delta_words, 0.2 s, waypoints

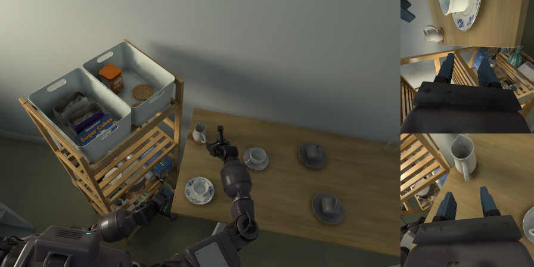R 176 1209 750, -31 67 67, 90 -1 43, 50. L -41 1278 489, 51 53 68, -33 85 -42, 50. Camera 1402, 8 83 56, 100 -9 0

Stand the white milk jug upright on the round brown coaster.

done
